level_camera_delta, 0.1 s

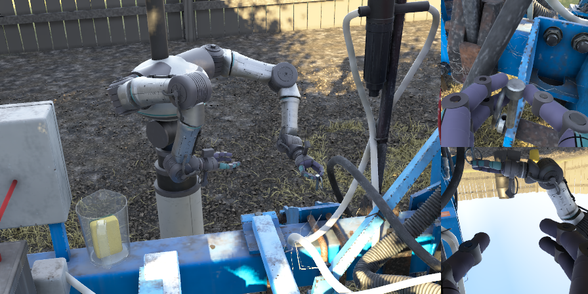R -1 695 1343, 85 18 49, -50 0 87, 36, tips 0 -24 96, 8 23 97, -8 23 97. L 244 784 1388, 37 19 -91, -92 -3 -38, 8, tips 0 11 96, 8 -10 97, -8 -8 97. Camera 1475, -2 44 90, 100 5 0

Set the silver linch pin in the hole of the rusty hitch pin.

R500500500500500500501t500500500i500500500m500500500 L508511491499500499492t500495498i500504499m500504499
